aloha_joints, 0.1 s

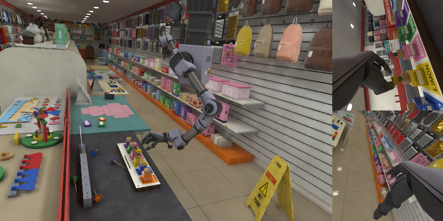R joints 78 47 50 158 94 -152, 540 -746 609, -6 -20 -98, 15 -97 19, 96, tips 15 -12 123, 26 105 124, 5 106 125, -16 106 122, -40 102 103. L joints -54 15 92 -118 -51 89, 153 415 133, 30 87 -40, -95 21 -25, 11, tips 15 -28 124, 22 -65 125, 5 -44 67, -12 -42 59, -27 -39 54. Torso joints 628. Base. Camera -407 1513 745, 35 -89 -28, -92 -39 8
[-0.938, 0.265, 1.609, -2.053, -0.891, 1.545, 0.12, 0.015, -0.028, 0.124, 0.022, -0.065, 0.125, 0.005, -0.044, 0.067, -0.012, -0.042, 0.059, -0.027, -0.039, 0.054, 1.356, 0.815, 0.869, 2.754, 1.635, -2.659, 1.00, 0.015, -0.012, 0.123, 0.026, 0.105, 0.124, 0.005, 0.106, 0.125, -0.016, 0.106, 0.122, -0.040, 0.102, 0.103, 0.628, 0.000, 0.000, 0.000]

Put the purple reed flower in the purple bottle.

[-0.880, 0.208, 1.693, -1.755, -0.933, 1.124, 0.24, 0.015, -0.020, 0.124, 0.023, -0.073, 0.125, 0.005, -0.044, 0.072, -0.012, -0.041, 0.064, -0.028, -0.038, 0.057, 1.357, 0.814, 0.868, 2.753, 1.635, -2.659, 1.00, 0.015, -0.012, 0.123, 0.026, 0.105, 0.124, 0.005, 0.106, 0.125, -0.016, 0.106, 0.122, -0.040, 0.102, 0.103, 0.628, 0.000, 0.000, 0.000]
